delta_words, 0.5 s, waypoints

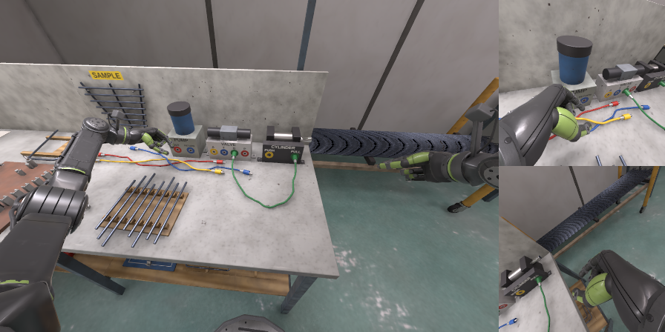R 381 347 375, -65 60 46, 73 34 59, 14, tips 15 26 124, 15 67 126, 7 43 74, -10 40 66, -21 39 59. L -317 438 564, 68 72 -12, -16 -1 -99, 15, tips 15 -26 124, 15 -67 126, 6 -43 74, -10 -40 66, -21 -39 60. Base. Camera 553, 0 69 73, 100 0 0

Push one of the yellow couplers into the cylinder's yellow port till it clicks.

R right 2 near 1 tipaway 0 close 1t500499500i500500500m500500500r500500500l501500499 L right 2 up 1 near 1 tipaway 0 open 1t500500500i500500500m500500500r500500499l500500500 B499421499
